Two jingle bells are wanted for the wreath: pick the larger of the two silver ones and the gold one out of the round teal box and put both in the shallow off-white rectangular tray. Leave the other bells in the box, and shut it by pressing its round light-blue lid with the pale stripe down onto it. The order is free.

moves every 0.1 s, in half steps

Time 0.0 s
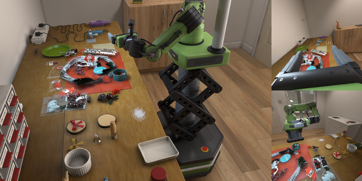C534 R480609540464507593593499537094e554577488

R501498502
R501500502498502501500
R501502502491502503493
R501508502484506506500
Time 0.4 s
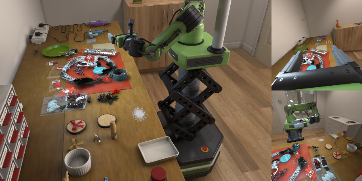C534 R480610540464509593593501536094e553576488

R501514502474508509487
R499520504469510512500
R499520504465512513480
R501522502463514512500
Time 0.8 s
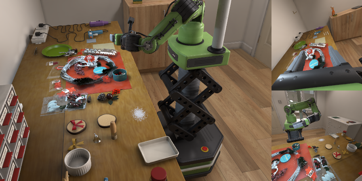C534 R479614540470528591595516526074e549568492

R501522502463514514494
R499522502463512514500
R499522502463512514494
R499522502463512512500
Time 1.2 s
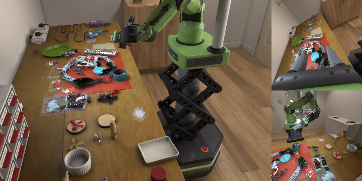C534 R479620540475548584595531511062e543557499

R501522504463514512494
R499522504465514513500
R499522502464512514494
R499522502463512514500
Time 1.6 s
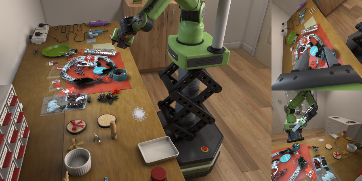C534 R478625540476566572591540494050e538547508

R501522502463512512494
R499522502463512512500
R499522502463512514494
R499520502463514514500
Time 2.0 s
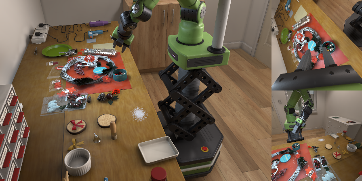C534 R478629541475578557587544477038e535538518

R501522502463512512494
R501522502463512512500
R501522502463512512494
R499520502463512514500
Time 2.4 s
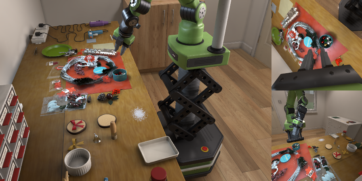C534 R478635541472589535579543456026e533532528

R499520502463512514494
R499522502463512512500
R499522502463514512495
R499522502463514512500
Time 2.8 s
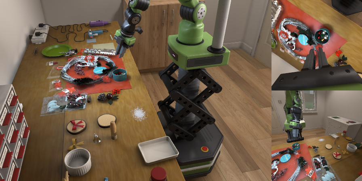C534 R477639541466593517571537440015e530529537

R501520502464512514497
R501520502464512514500
R501522502463512514500
R499524502463512512500
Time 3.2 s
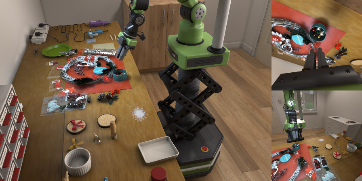C534 R477645541457590494561524424012e525530544

R501524502463512512500
R501522502464512514500
R501522502464512514503
R499524502465510513500
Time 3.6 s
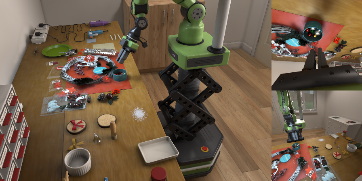C534 R477649540448583478553511416012e515537554

R497524503467510511500
R499528504479508508500
R504532501490502505497
R507528498
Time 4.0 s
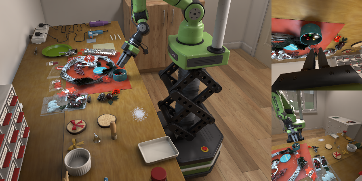C534 R477656541442575469548500412015e505548567

hold
hold
hold
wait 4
R503496503
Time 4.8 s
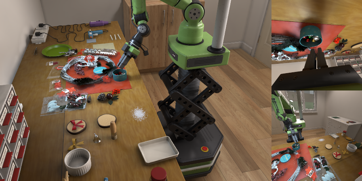C534 R477657541442575468549500413010e504551569

hold
hold
hold
R501508498
R500518494500502500500
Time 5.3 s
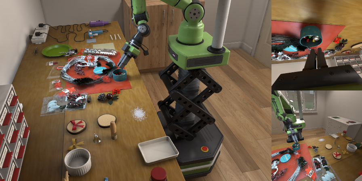C534 R477658541442575468549500413010e504552569

R500526492
R498526491
R501522496
R502516499
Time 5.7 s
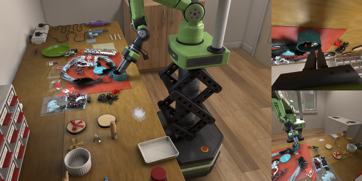C534 R477663539442576469548500412010e501557567

R502510501
R500508500498500499500
hold
hold
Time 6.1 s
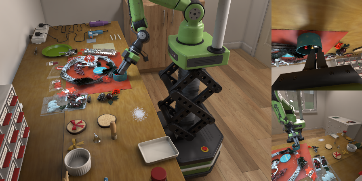C534 R477665539442575469548500412010e500560568

hold
R504498501500500500497
hold
hold
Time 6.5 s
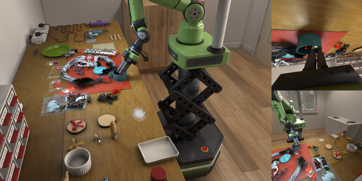C534 R477665539442575468548500412010e500560568

hold
hold
R499498502500500500497
hold
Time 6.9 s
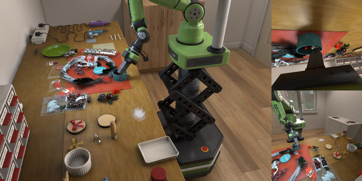C534 R477666539443576468548500412001e500560568

hold
R502498501
hold
hold
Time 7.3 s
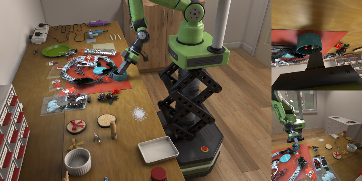C534 R477666539443576469548500412000e500560568

R502488501
R502474501
R502456501
R501446502
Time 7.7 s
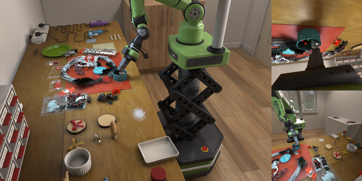C534 R477659539443575468548500412000e502555567

R501446502
R501456502
R502476501
hold
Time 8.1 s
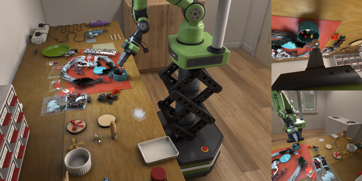C534 R477653539443576468548500412000e507545565

hold
R501494488499498502500
R503488468499496502500
R510484438499494502500
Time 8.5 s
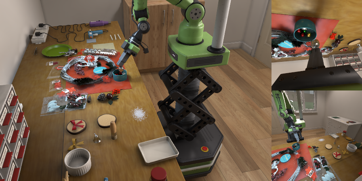C534 R477651535443575467549500413000e508545562

R516480417499492504500
R527480402499490504500
R533484395499488504500
R536488394496488505500
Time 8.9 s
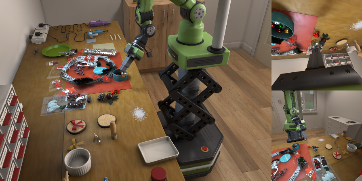C534 R482648514444573462556500417000e515541541

R534492393496488505500
R532496393497488503500
R530496390497488503500
R530496392496488505500
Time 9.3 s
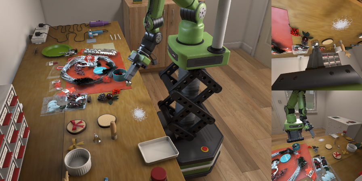C534 R488648494445571456562500422000e528542521

R528496391496488505500
R528496391496488505500
R530498392497488503500e553518447
R529498394497488503500
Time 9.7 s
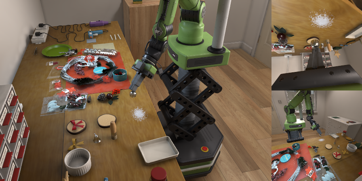C534 R495648468447568449570500428000e539545509

R530500392497488503500
R530502392496486505500
R528502391496486505500
R528502391497488503500
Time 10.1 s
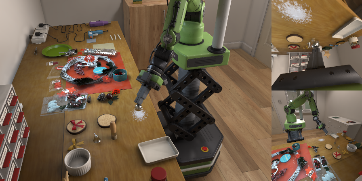C534 R500649445450565443576501435000e546551501

R530502392495488503500
R529506394495488503500
R528508398494488505500
R525512407497488503500
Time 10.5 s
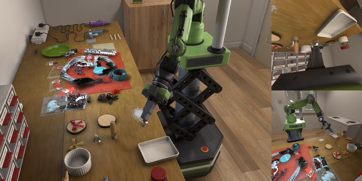C534 R506651423454563437581500441000e550560494

R523520415497488503500
R520528427497490503500
R518534441496492501500
R512530458498494501500
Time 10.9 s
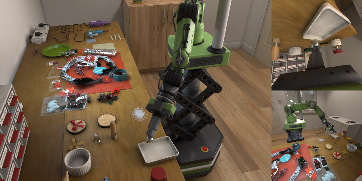C534 R510658408457561433584500446000e552573489

R509524471498496501500
R504512487
hold
hold
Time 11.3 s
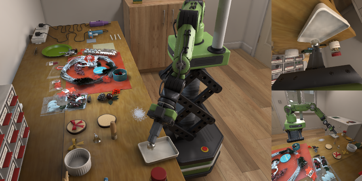C534 R511660405458561432585500447000e553579488

hold
hold
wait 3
R499508502
R499520502
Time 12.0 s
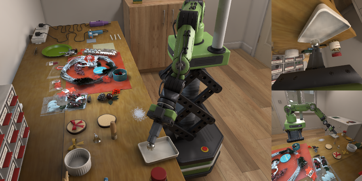C534 R510662405458561432585500447000e552579488

R499524502
R501518502498500499522
R501508502
hold
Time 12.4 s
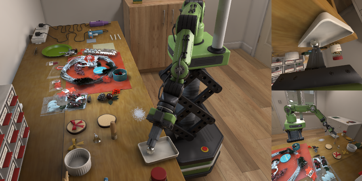C534 R510665405458560432585500447003e552583488

hold
hold
hold
hold
